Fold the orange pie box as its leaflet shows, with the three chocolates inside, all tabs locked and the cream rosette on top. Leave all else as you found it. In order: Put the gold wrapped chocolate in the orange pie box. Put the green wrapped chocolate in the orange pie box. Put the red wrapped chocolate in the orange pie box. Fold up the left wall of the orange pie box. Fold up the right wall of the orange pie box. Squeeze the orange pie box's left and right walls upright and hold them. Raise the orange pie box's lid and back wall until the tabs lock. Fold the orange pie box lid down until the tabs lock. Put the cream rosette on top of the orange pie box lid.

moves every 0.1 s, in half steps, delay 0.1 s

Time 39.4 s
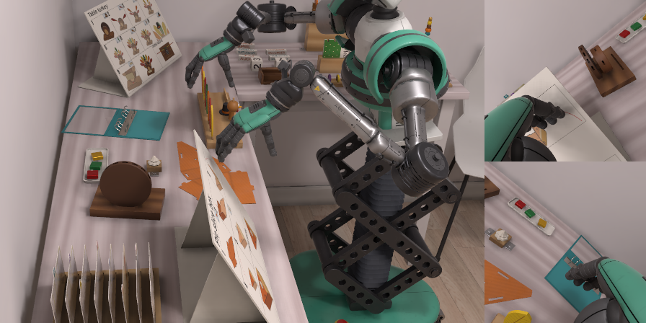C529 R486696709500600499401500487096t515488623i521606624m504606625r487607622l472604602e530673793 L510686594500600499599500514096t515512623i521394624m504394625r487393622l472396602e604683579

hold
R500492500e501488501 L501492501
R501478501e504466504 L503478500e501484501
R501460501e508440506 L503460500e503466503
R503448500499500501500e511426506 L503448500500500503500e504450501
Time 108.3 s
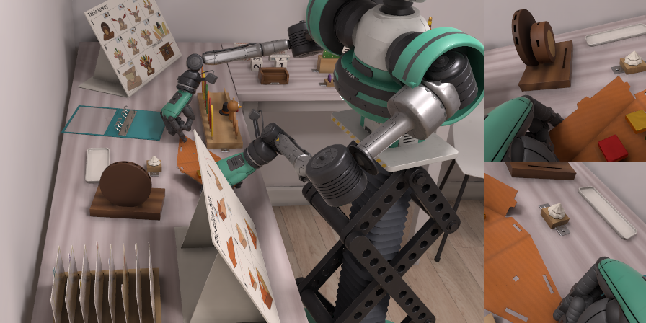C529 R468739705525596491424514436000t521544580i518545624m506534576r491533567l479534561e552669737 L497733634485591538594500535054t515499626i515405627m506456572r490460564l478460558e553669545

Lt500499500i500503501m500500497
Ll500499499
Lt500498500i500503501r500499499
hold
Lt500498500i500502500
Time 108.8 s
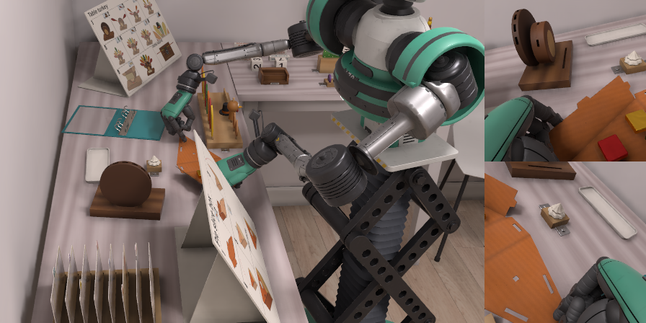C529 R468739705525596491424514436000t521544580i518545624m506534576r491533567l479534561e552669737 L497733634485591538594500535052t515498626i515406627m506456569r490459562l479460556e553669545

Li500502500
Ri500501500 Lt499498500l500500499
Lt499496500i500499500m500500499r500500499
Lt500495500i500499499m500500498
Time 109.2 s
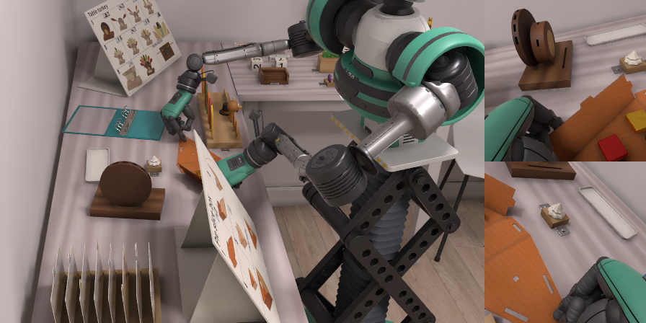C529 R468739705525596491424514436000t521544580i518545624m506534576r491533567l479534561e552669737 L497733634486591538594500535047t515497626i515412628m506456569r490459561l479460556e553669545

Lt500495500i500501500r500499498l500500499
Lt501494500i500504500m500499498l500499498
Lt500492500i500506500m500499498r500499498
Lt500492500i500507500m500499498r499499498
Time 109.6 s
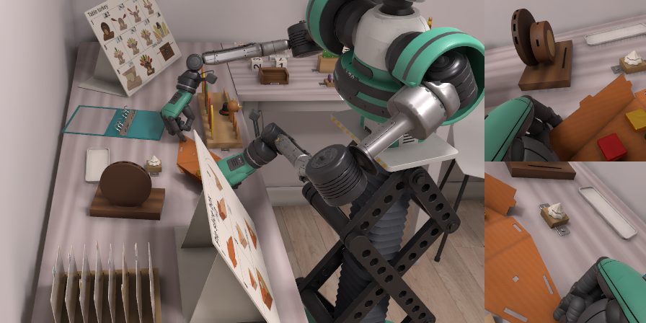C529 R468739705525596492424514436000t521544580i518545623m506534576r491533567l479534561e552669737 L497733634486591538594500535042t515492626i515412628m506456567r490458559l478460554e553669546

Lt500492499i500508499m500500498l501500499
Lt500492499i500508499m500500498r500499498l500500498
Lt501491498i501509498m500500498
Lt501479496i502519495l500499499
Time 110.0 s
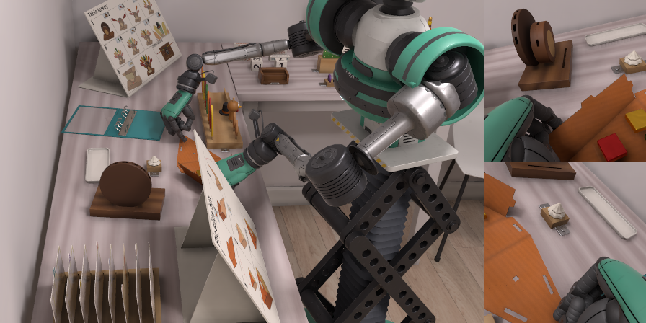C529 R468739705525596492424514436000t521544580i518545623m506534576r491533567l479534561e552669737 L497733634486591538594500535029t515483625i515422627m506455564r490457557l478459552e553669546

Lt500486498i500512497r500500499
Lt500489498i500508498
Lt499500500i499498500
Lt500498500i500501500
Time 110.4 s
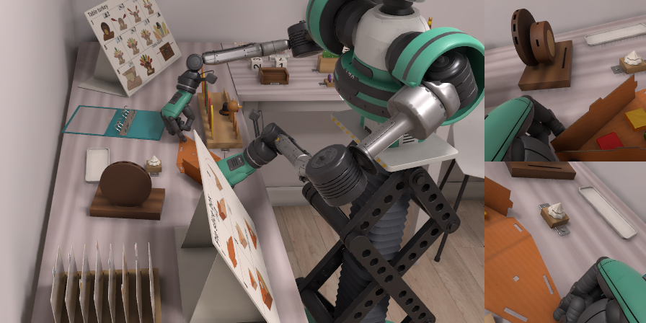C529 R468739705525596492424514436000t521544580i518545623m506534576r491533567l479534561e552669737 L497733635486591538594500535009t516469623i516435624m506455563r490457556l478458551e553669546

Lt500496500i500504500
Li501506499
Lt501493499i501507499
Lt500493499i500506499
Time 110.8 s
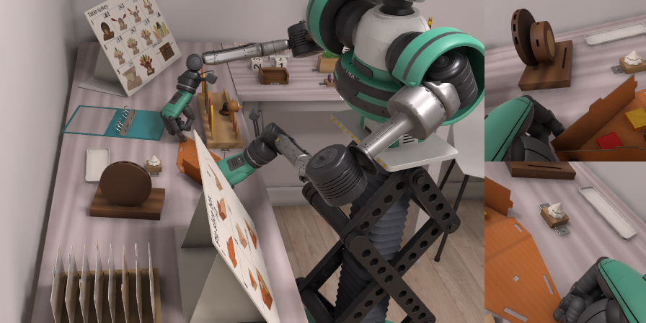C529 R468739705525596492424514436000t521544580i518545623m506534576r491533567l479534561e552669737 L497733634486591538594500535007t516468623i516436624m506455563r490457556l478458551e553669546

Lt500494498i500505499
Lt500494498i500505499
Li501505499
Lt500495499
hold
R503502500 Li500506499
R500486500500500500500 Lt500494499
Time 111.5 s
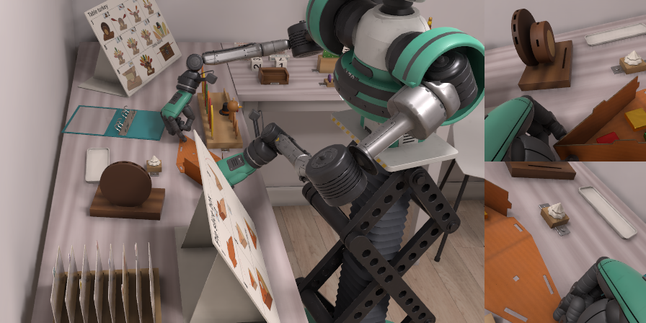C529 R468739705525596492424514436000t521544580i518545623m506534576r491533567l479534561e552669737 L497733634486591538594500535002t516464623i516439624m506455563r490457556l478458551e553669546

R494470503497500503500
R477460511493498510500 Lt501493498i501507498
R467464518489496514500 Lt501492498
R466472520489496514500 L507500496500496500500i501508498
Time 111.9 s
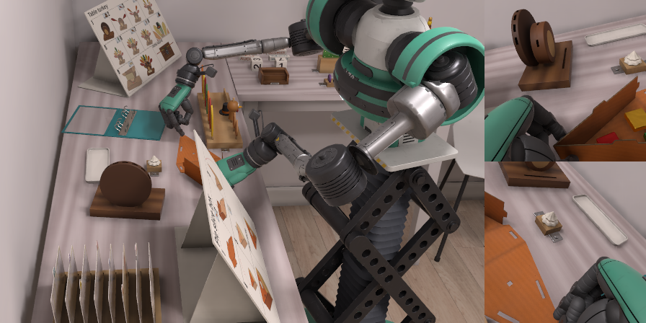C529 R465734706521597489424509436000t521544580i518546623m506534576r491533567l479534561e553669738 L497733634485591538594500535001t516464623i516439625m506455563r490457556l478458551e553669545

R473480515489498511500 L513500493500492500500
R486490508494498506500 L518500490500488500500
L520502489500488500500
L521502490500488500500
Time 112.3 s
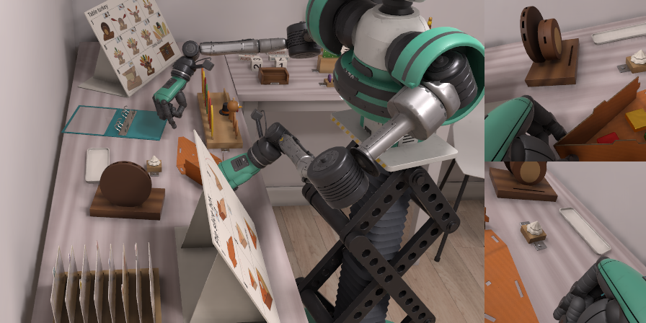C529 R460730709515597483425500434000t521544580i518546623m506534576r491533567l479534561e551670737 L499733633483591537591500540001t516463624i515439625m506455563r490457556l478458551e554670545

L521502490499488499500
L520500492499488499500t501490497i502511497
L517500492500490500500t500488496i502513496
L511502494500494500500t501485495i503515495
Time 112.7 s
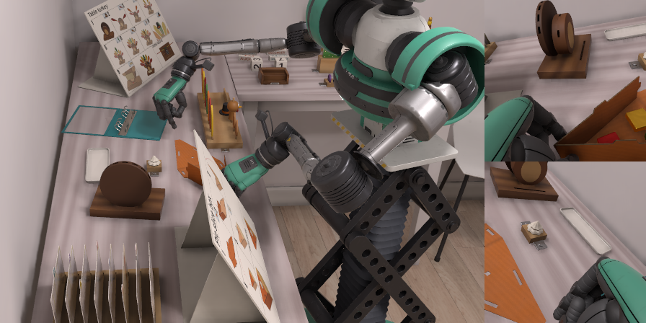C529 R460730709515597483425500434000t521544580i518546623m506534576r491533567l479534561e551670737 L503733631480591536588500548001t516463624i516439625m506455563r490457556l478458551e556672545

Lt500492498i501508498m500499499
Lt500492497i501509497
Lt500490496i501512496
Lt500487495i502514495
Ri499502501m500509499r499505500l499504500 Lt501486495i503515495m500500501
L500500500
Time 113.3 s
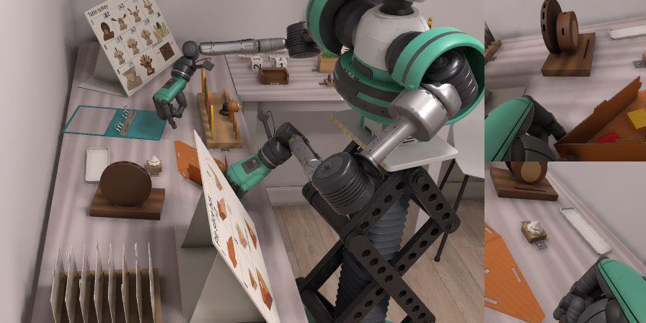C529 R460730709515597483425500434000t521544580i518546624m506534576r491533567l479534561e551670737 L504733631480591535587500549001t516463623i516440625m506454562r490457556l478458551e557673545

Rr499505501
Rm500503500r500503499l499502499
hold
hold
hold
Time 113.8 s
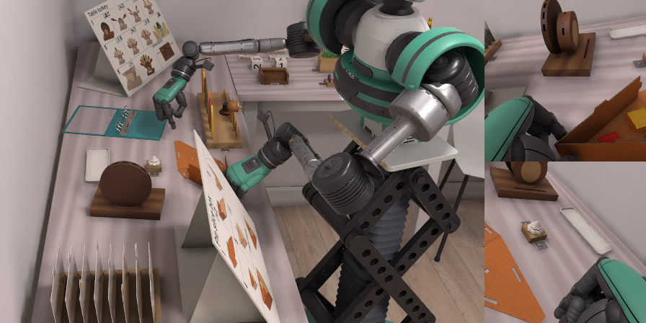C529 R460730709515597483425500434000t521544580i517548625m506544575r490540566l477539560e551670737 L504733631480591535587500549000t516462623i517440625m506454563r490457556l478458551e557673545

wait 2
R503516503500502500500 L500504500t499492498i500508498m500500499
R507532507499506501500 L500506500
R508538506 Lt500491497i501509497
R504530504 Lt501488496i502512496
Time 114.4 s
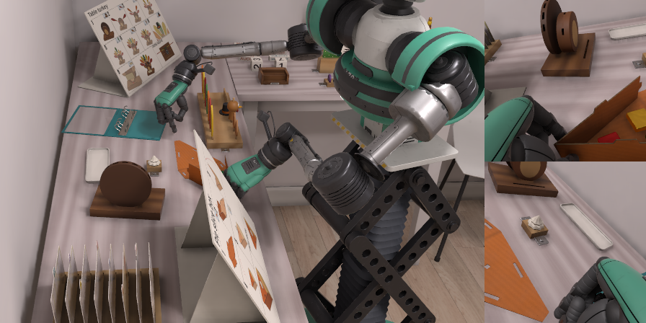C529 R461734709515597482424500436000t521544580i517548625m506544575r490540566l477539560e552671736 L504733631480591536587500549001t516463624i515439625m507455562r490457556l478458551e557673545

R501526501 Lt501486495i502514495m500500501
R500522500 Lt501484494i503516494
R500514500 Lt501482493i503518493
Lt501480491i503520492
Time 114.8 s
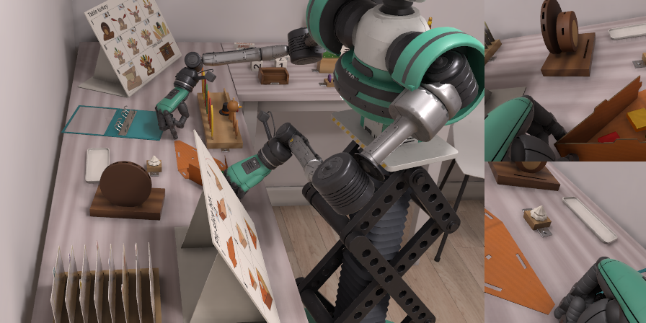C529 R462739709514597482423499436000t521544580i517547624m506544575r490540566l477539560e552673734 L504733631480591535587500549000t516462624i516440625m507455563r490457556l478458551e557673545

R501504501501502499500 Lt501480492
Ri500501500
Lt501481492
hold
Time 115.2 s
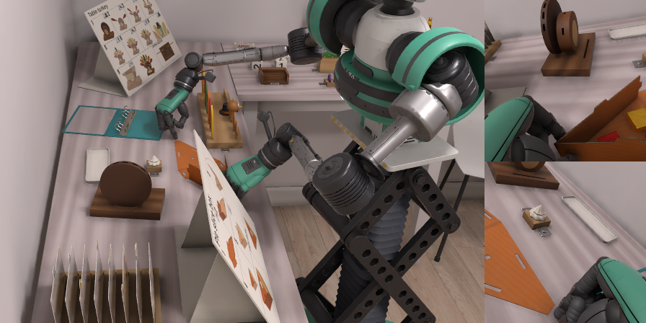C529 R462739709514597483423500436000t521544580i517547624m506544575r490540566l477539560e552673734 L504733631480591536587500549000t516462623i516440625m507455563r490457556l478458551e557673545

R503504500i499502501
R506504494i499504501
R507504490i499503501
R507502485i500501500
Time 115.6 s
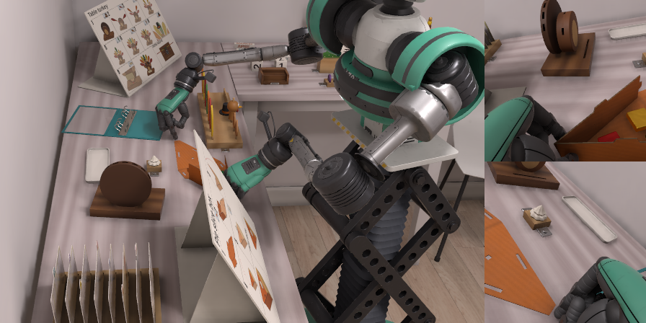C529 R462739709514597483423500436000t521544580i517548624m506544575r490540566l477539560e552673734 L504734631480591535587500549000t516462623i516440625m507455563r490457556l478458551e557673545

R507500487496500496500i499503501
R506494492487500490500
R503486494480500486500
R500478494479500484500i500502501 Li503519493
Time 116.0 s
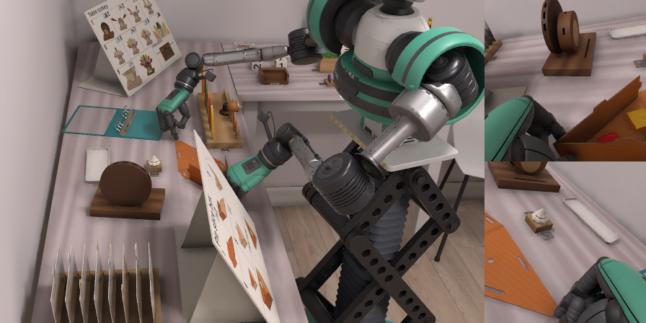C529 R463738708517596479423500437000t521544580i517549625m506544575r490540566l477539560e552674734 L504734630480591535587500550000t515462623i515440625m507455563r490457556l478458551e557673544

R501472493482498484500
R504466490483498486500i500501500
R507456485487500490500i500499499
R511448480492500491500e507482516
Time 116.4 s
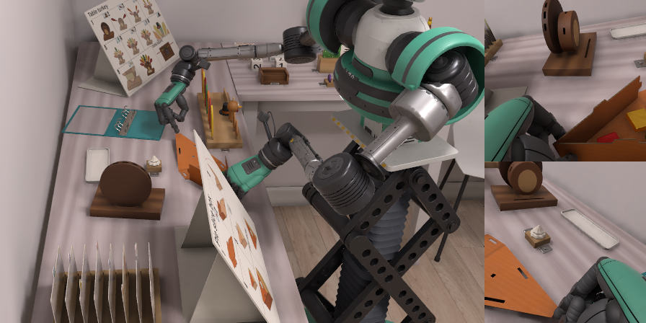C529 R463732707526591468423500437000t521544580i517546624m506544575r490540566l477539560e548673734 L504733630480591535587500550000t515461623i515439625m507455563r490457556l478458551e557673544

R514444475i499504501e513480518
R516446473e517482517
R514456475
R511472480
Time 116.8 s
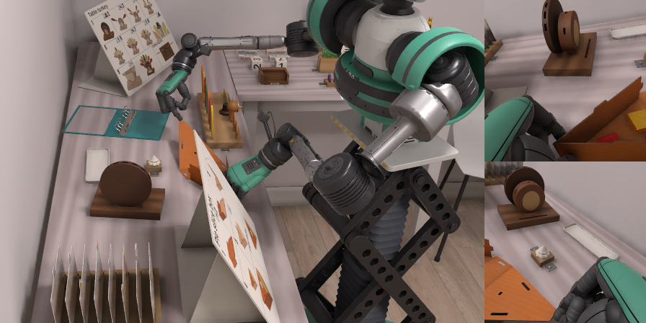C529 R465721704528590466423500437000t521544580i518544622m506544575r490540566l477539560e550669737 L504733630480591535587500550000t515461623i515439625m507455563r490457556l478458551e557673544

R506494492i500501501
R497516506499502499500i499504502
R490536518499504499500i500499500
R484554530499508499500
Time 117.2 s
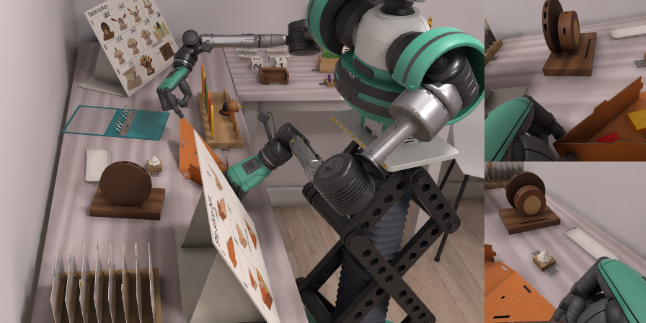C529 R465720703528589465422500437000t521544580i518544623m506544575r490540566l477539560e551669738 L504733630480591535587500550000t515461623i515439625m507455563r490457556l478458551e557673544

R484564532500510500500
R487570530501510501500i500498499
R490564521i500501501
R494552511501504501500i499504502
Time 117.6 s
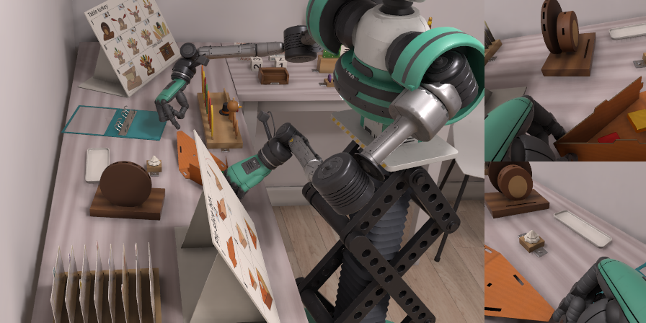C529 R462733709526589464419500442000t521544580i518543622m506544575r490540566l477539560e549672734 L504733631480591535587500549000t515461623i515439625m507455563r490457556l478458551e557673544

R496534504501504501500i499505502
R499516501
hold
hold
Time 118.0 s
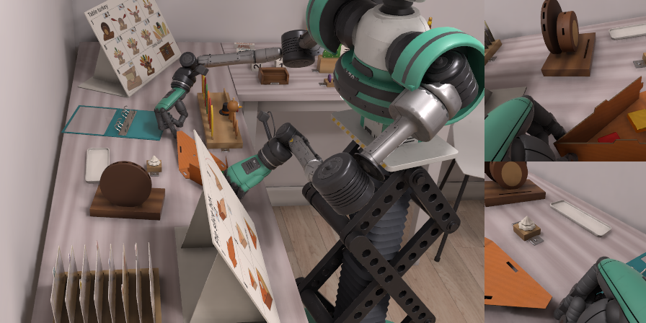C529 R462739710525590463418500443000t521544580i517546624m506544575r490540566l477539560e547675732 L504733631480591535587500549000t515461623i515439625m507455563r490457556l478458551e557673544

R504500496497498497500
R506500492492496494500
R509502486487494490500
R507498485486494489500
R507480485487494490500
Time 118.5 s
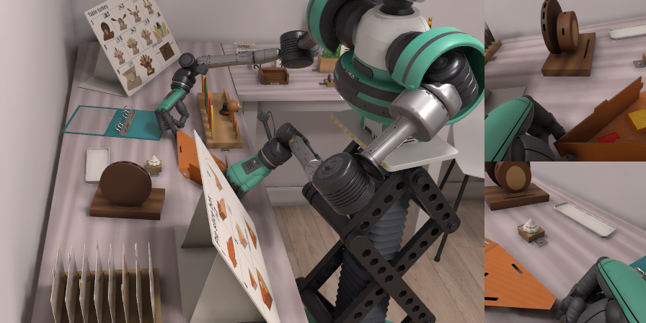C529 R463739708529587460419500442000t521544580i517546624m506544575r490540566l477539560e546675731 L504733631480591535587500549000t515461623i515439625m507455563r490457556l478458551e557673545

R506458486489496491500
R509436483487500490500
R514420475487502487500e518478524
R520414461492506486500
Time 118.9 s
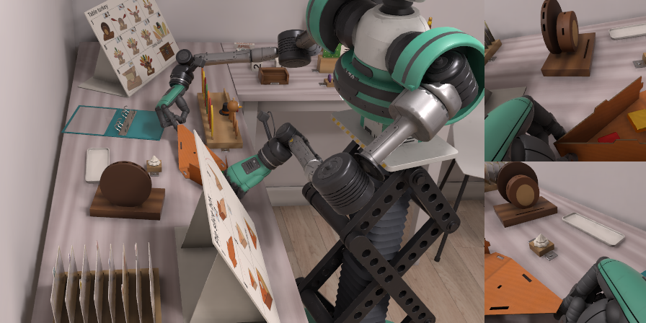C529 R465731705536581453420500440000t521544580i517546624m506544575r490540566l477539560e545674731 L504733631480591535587500549000t515461623i515439625m507455563r490457556l478458551e557673545

R527414448496506484500
R534426435500508483500
R539442425504510484500
R543484418510512490500
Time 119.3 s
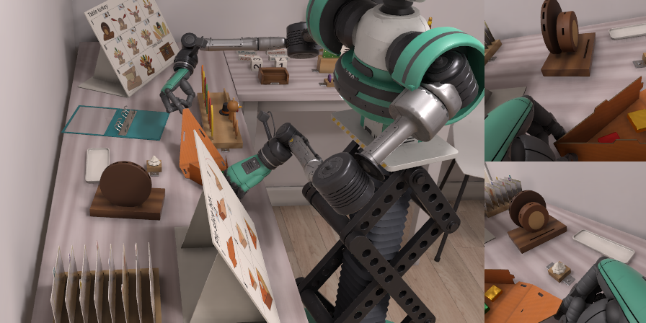C529 R470714695541576449418507443000t521544580i517546624m506544575r490540566l477539560e551670737 L504733631480591535587500549000t515461623i515439625m507455563r490457556l478458551e557673545

R545522417516510499500i500503501
R540552424517508506500e534504503
R533560437514506509500i499503501
R524556454513504507500i499503501
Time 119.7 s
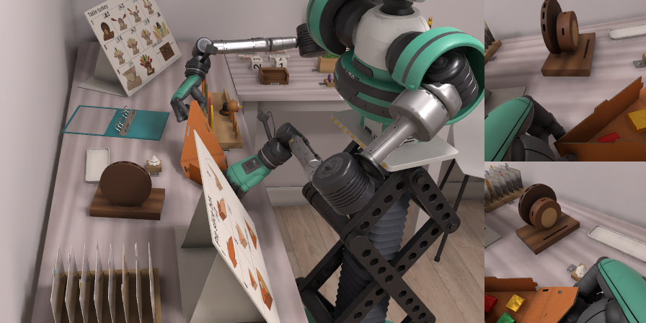C529 R478716679540580454414514450000t521544580i518547624m506544575r490540566l477539560e559669739 L504733631480591535587500549000t515461623i515439625m507455563r490457556l478458551e557673545

R516544468508502506500
R509526483
hold
hold
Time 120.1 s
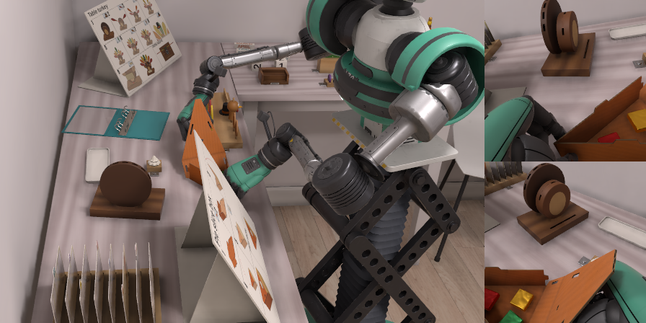C529 R482726672536584459413514453000t521544580i517549625m506544575r490540566l477539560e561671738 L504733631480591535587500549000t515461623i515439625m507455563r490457556l478458551e557673544

hold
Ri500499500
L500504500499500501500
L501504501497500506500e496498507
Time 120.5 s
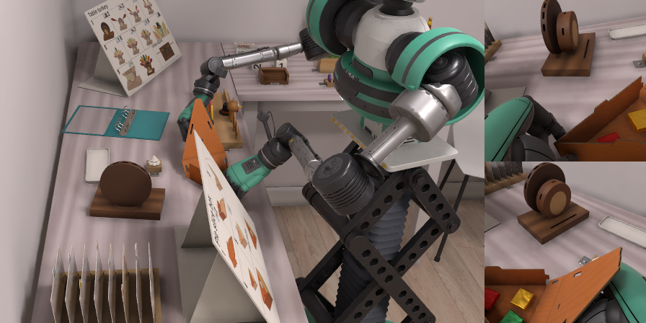C529 R482726672536584459413514453000t521544580i517549625m506544575r490540566l477539560e562671738 L504733631480591535587500549000t515461623i515439625m507455563r490457556l478458551e557673544

Ri500499500 L504504501496498507500
Ri500498499 L504504501494498508500
L504506501496500507500
hold
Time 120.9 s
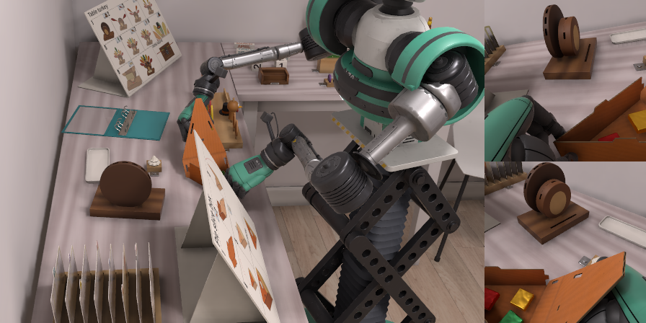C529 R482726672536584459413514453000t521544580i517547624m506544575r490540566l477539560e562671738 L504733631474591532586507550000t516461623i515439625m507455563r490457556l478458551e557673546

hold
L501504501500500500500
hold
R500500497
R504512490503502500500i500502501 L501506501499500501500
